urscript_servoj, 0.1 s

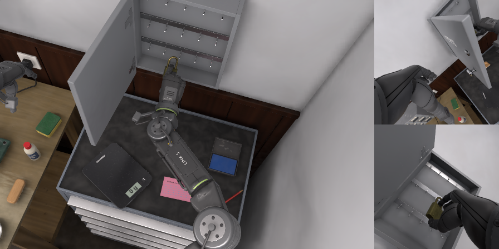R joints 110 24 -114 77 10 -43 112, 763 -78 434, 78 15 -60, 61 -2 79, 14, tips 13 27 104, 12 70 105, 5 37 53, -8 36 47, -19 35 43. L joints 159 36 -131 84 118 -73 35, 525 219 575, 0 0 -100, -100 0 0, 81, tips 13 10 103, 18 -89 104, 3 -89 105, -11 -90 102, -24 -88 86. Torso joints 924. Camera 170 -210 1351, 45 4 -89, 26 -96 9
servoj([1.9128, 0.4102, -1.9972, 1.3443, 0.1660, -0.7456, 1.9607]) # right
rq_move(211) # right
set_thumb([0.013, 0.027, 0.104]) # right
set_index([0.012, 0.070, 0.105]) # right
set_middle([0.005, 0.037, 0.053]) # right
set_ring([-0.008, 0.036, 0.047]) # right
set_little([-0.019, 0.035, 0.043]) # right
servoj([2.7685, 0.6250, -2.2921, 1.4693, 2.0674, -1.2779, 0.6079]) # left
rq_move(0) # left
set_thumb([0.013, 0.010, 0.103]) # left
set_index([0.018, -0.089, 0.104]) # left
set_middle([0.003, -0.089, 0.105]) # left
set_ring([-0.011, -0.090, 0.102]) # left
set_little([-0.024, -0.088, 0.086]) # left
set_torso([0.924])

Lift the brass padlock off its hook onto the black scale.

servoj([1.8996, 0.4751, -2.0216, 1.5991, 0.1640, -0.9055, 1.9503]) # right
rq_move(255) # right
set_thumb([0.015, 0.045, 0.097]) # right
set_index([0.014, 0.052, 0.103]) # right
set_middle([0.005, 0.038, 0.053]) # right
set_little([-0.018, 0.035, 0.043]) # right
servoj([2.7670, 0.6242, -2.2924, 1.4673, 2.0668, -1.2772, 0.6069]) # left
